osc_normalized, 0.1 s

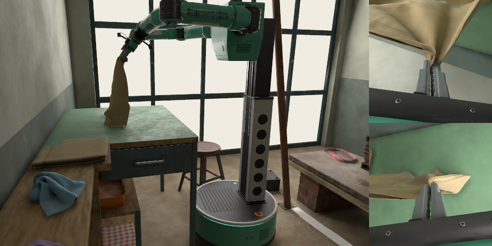R 737 -443 1201, 50 42 -76, 32 -90 -29, 3. L 697 -103 1205, 58 -32 -75, 12 94 -31, 3. Base. Camera 633 1587 1225, -17 -95 -25, -98 17 1

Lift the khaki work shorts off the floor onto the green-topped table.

[-0.078, -0.024, 0.004, 0.003, 0.013, -0.001, 1.00, -0.080, -0.023, 0.004, 0.001, 0.014, 0.000, 1.00, 0.000, 0.000, 0.000]
